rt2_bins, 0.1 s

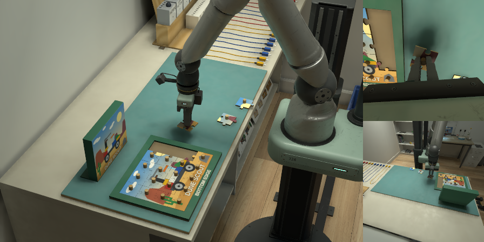R 84 -373 75, 0 0 -100, -99 -15 0, 11. Camera 1342 67 1115, -74 -27 -62, -34 94 -1

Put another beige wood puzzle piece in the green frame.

0 147 134 127 128 128 138 255
